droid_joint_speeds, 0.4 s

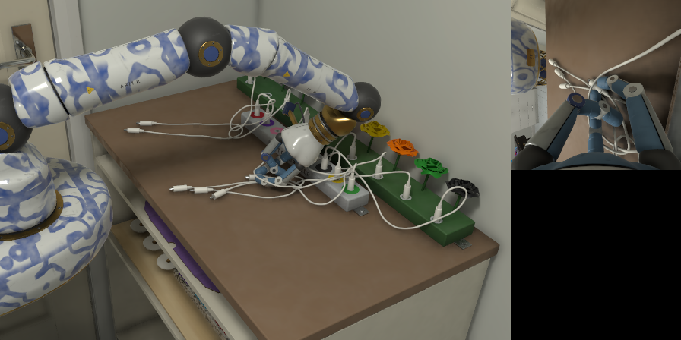R joints 8 71 -9 50 24 103 16, 526 -22 864, -59 41 -69, 57 -39 -72, 18, tips 0 29 102, 14 3 146, -7 3 143. Torso joints 540. Base. Camera -67 -922 1585, 45 70 -55, 85 -52 4

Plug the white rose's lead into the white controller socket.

[0.00, 0.00, 0.00, 0.00, 0.00, 0.00, 0.00, 0.90, 0.000, 0.000, 0.000, 0.000, 0.000, 0.000, 0.007, -0.005, -0.008, 0.000, 0.000, 0.000, 0.000]
